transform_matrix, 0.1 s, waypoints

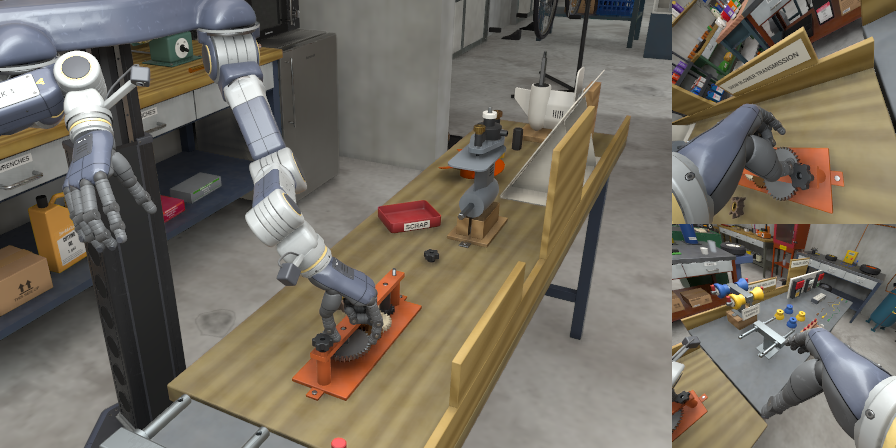R 443 -220 325, 40 24 -88, 64 -77 8, 96, tips 15 -12 123, 21 106 124, 4 106 125, -13 107 122, -28 104 102. L 627 28 94, -1 0 -100, -70 -71 0, 25, tips 11 -22 123, 15 -79 126, 6 -43 74, -10 -41 66, -21 -39 59. Base. Camera 1270 -584 735, -66 60 -44, 68 73 -2
right matrix: 0.657 0.638 0.402 0.443 0.598 -0.765 0.237 -0.220 0.459 0.085 -0.885 0.325; gripper: 0.096; thumb: 0.015 -0.012 0.123; index: 0.021 0.106 0.124; middle: 0.004 0.106 0.125; ring: -0.013 0.107 0.122; little: -0.028 0.104 0.102
left matrix: 0.713 -0.701 -0.006 0.627 -0.701 -0.713 0.004 0.028 -0.007 0.002 -1.000 0.094; gripper: 0.025; thumb: 0.011 -0.022 0.123; index: 0.015 -0.079 0.126; middle: 0.006 -0.043 0.074; ring: -0.010 -0.041 0.066; little: -0.021 -0.039 0.059
base: 0.000 0.000 0.000

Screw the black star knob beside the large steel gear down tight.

right matrix: 0.653 0.637 0.409 0.443 0.600 -0.765 0.234 -0.221 0.462 0.092 -0.882 0.325
left matrix: 0.714 -0.700 -0.004 0.630 -0.700 -0.714 0.002 0.023 -0.004 0.002 -1.000 0.093; gripper: 0.033; thumb: 0.021 -0.013 0.125; middle: 0.006 -0.044 0.074; little: -0.021 -0.039 0.060
base: 0.000 0.000 -0.001
